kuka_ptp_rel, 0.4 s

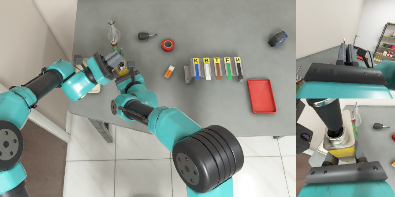R joints -28 49 101 12 -30 153, 720 91 160, 80 46 -38, 50 -87 -1, 42. L joints 4 44 89 110 76 34, 718 95 288, 47 -80 37, -86 -51 0, 6. Camera 285 -18 1027, 36 1 -93, 2 -100 0

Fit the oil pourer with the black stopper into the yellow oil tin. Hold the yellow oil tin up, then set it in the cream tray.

R: GRIP(31.6)
L: PTP_REL {A1 0.12, A2 -0.10, A3 0.54, A4 -0.14, A5 0.07, A6 -0.47}
L: GRIP(0.0)
